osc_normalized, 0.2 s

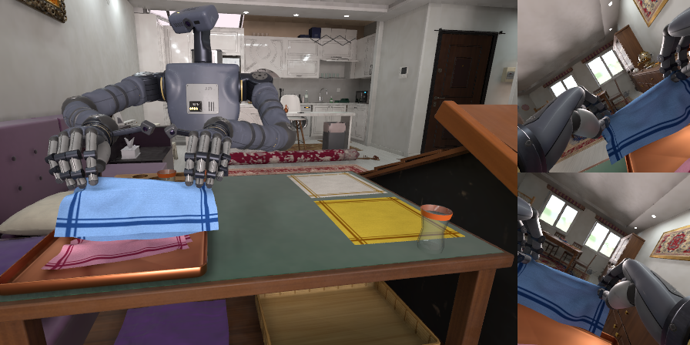R 828 -88 153, 68 25 -69, 70 7 71, 0, tips 15 45 122, 21 57 125, 4 55 124, -12 52 121, -27 54 109. L 810 71 145, 72 -9 -69, -70 -7 -71, 0, tips 15 -43 122, 21 -56 125, 4 -55 124, -12 -52 122, -27 -54 109. Base. Camera 1282 155 286, -96 5 -26, 6 100 0

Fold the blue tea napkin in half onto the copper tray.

[0.084, -0.131, -0.037, 0.006, -0.072, 0.002, 1.00, 0.000, 0.000, 0.000, 0.000, 0.000, 0.000, 0.000, 0.000, 0.000, 0.000, 0.000, 0.000, 0.000, 0.000, 0.000, 0.084, -0.131, -0.039, 0.002, -0.072, -0.001, 1.00, 0.000, 0.000, 0.000, 0.000, 0.000, 0.000, 0.000, 0.000, 0.000, 0.000, 0.000, 0.000, 0.000, 0.000, 0.000, 0.000, 0.000, 0.000]
